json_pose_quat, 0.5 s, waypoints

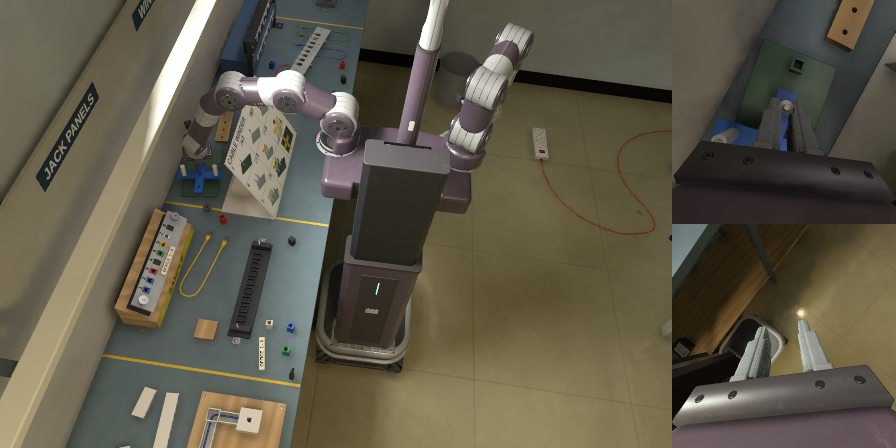R 304 -186 193, 34 37 -87, 73 -68 -1, 36. L 160 678 74, 47 17 -87, 32 -95 -1, 14. Base. Camera -1091 140 1553, 57 1 -82, 11 -99 6
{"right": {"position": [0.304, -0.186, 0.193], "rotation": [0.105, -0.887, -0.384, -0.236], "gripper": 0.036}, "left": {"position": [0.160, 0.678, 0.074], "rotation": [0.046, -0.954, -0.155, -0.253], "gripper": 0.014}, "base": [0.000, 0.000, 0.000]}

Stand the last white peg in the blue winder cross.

{"left": {"position": [0.159, 0.678, 0.081], "gripper": 0.028}}
